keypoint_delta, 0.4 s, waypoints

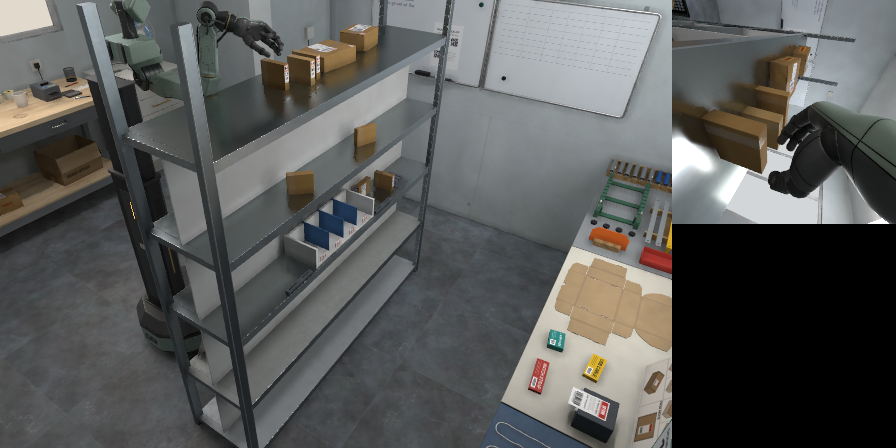R -235 542 1858, 72 50 -48, 54 1 84, 47, tips 19 23 148, 31 89 150, 8 89 149, -13 49 77. Base. Camera 1440, 0 58 81, 100 -1 0

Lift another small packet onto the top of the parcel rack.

R501501500497499496502499503t500499500i500500500m500500500r500499503 B500500500
